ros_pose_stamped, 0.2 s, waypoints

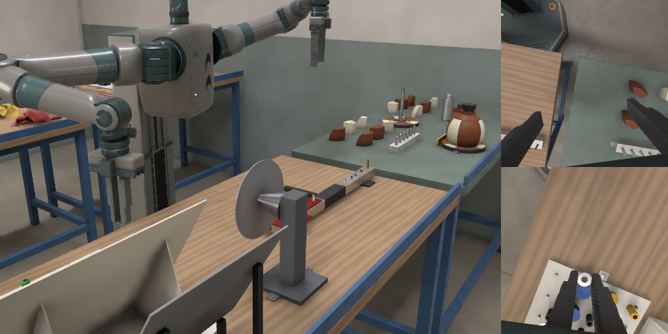R 164 -615 111, -1 -1 -100, 100 -7 -1, 20. L 446 376 370, 0 0 -100, 0 100 0, 128. Base. Camera 830 -1605 648, -30 89 -33, 95 31 -1
right_pose: {position: {x: 0.1636, y: -0.6147, z: 0.1110}, orientation: {x: 0.731, y: 0.682, z: -0.006, w: 0.000}}
right_gripper: {position: 0.0203}
left_pose: {position: {x: 0.4461, y: 0.3759, z: 0.3701}, orientation: {x: 0.000, y: -1.000, z: 0.000, w: 0.001}}
left_gripper: {position: 0.1280}
base: {forward: 0.0000, left: 0.0000, turn_left: 0.000}

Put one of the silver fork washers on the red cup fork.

right_pose: {position: {x: 0.2236, y: -0.5657, z: 0.1131}, orientation: {x: 0.731, y: 0.682, z: -0.003, w: -0.001}}
right_gripper: {position: 0.0001}
left_pose: {position: {x: 0.4472, y: 0.3754, z: 0.3701}, orientation: {x: 0.000, y: -1.000, z: 0.000, w: 0.001}}
base: {forward: 0.0000, left: -0.0002, turn_left: 0.000}
